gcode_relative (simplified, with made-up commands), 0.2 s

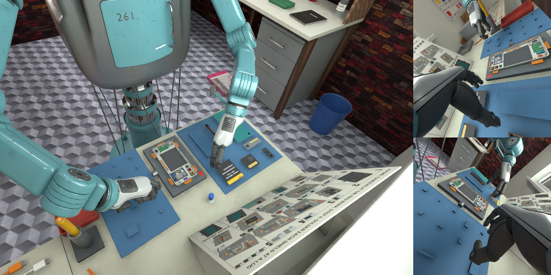R 489 -215 56, 0 0 -100, 9 100 0, 25, tips 16 19 106, 17 74 107, 7 44 74. L 470 65 50, 0 0 -100, -59 80 0, 86, tips 15 4 125, 21 -97 126, 4 -97 125. Base. Camera 761 -257 641, -47 42 -77, 58 81 9

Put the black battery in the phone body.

T1 G91 G1 X0.0 Y0.0 Z0.0 A0.0 B0.0 C0.0 S24.9
T2 G91 G1 X8.3 Y0.0 Z0.2 A-0.1 B0.1 C8.2 S86.0
